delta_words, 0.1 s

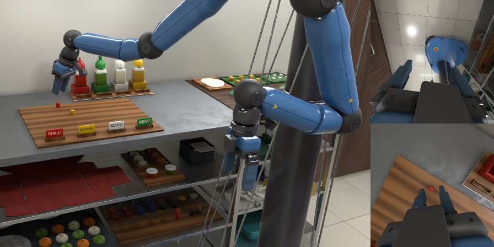R -461 591 1724, -31 94 13, 36 -1 93, 34. L 177 559 1040, 0 100 0, -38 0 93, 94. Base. Camera 673, 3 38 93, 100 -7 0

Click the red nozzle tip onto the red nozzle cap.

R left 2 down 21 near 4 ccw 1 tipleft 1 L right 0 B500500500
